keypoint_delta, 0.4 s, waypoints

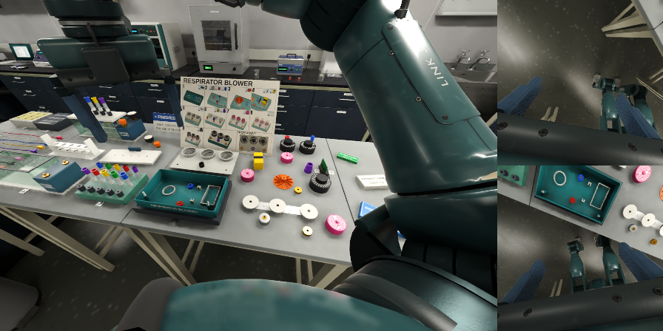R -182 136 258, 0 100 0, 90 0 43, 110. L -531 210 41, 0 100 0, 90 0 43, 110. Base. Head -26 41. Camera 476, 0 66 75, 100 0 0

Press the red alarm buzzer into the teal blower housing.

R529514521532501545469501454 B500500500 E500500
